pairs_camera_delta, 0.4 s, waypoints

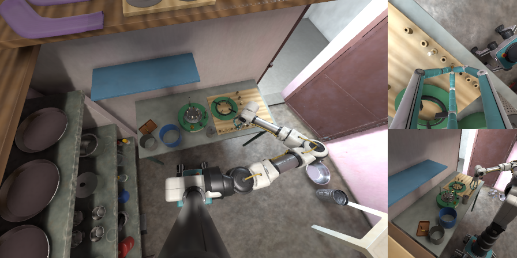R 366 -24 1093, 1 36 93, -92 37 -13, 5, tips 0 -9 199, 7 4 199, -8 4 199. Base. Camera 1077, -1 -36 -93

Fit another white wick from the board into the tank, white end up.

position x=-39 y=-14 z=-59 grip=-5 thumb thumb_x=+0 thumb_y=+4 thumb_z=-2 index index_x=-6 index_y=-3 index_z=-2 middle middle_x=+6 middle_y=-3 middle_z=-2 | base forward=+0 left=+0 turn_left=+0.0
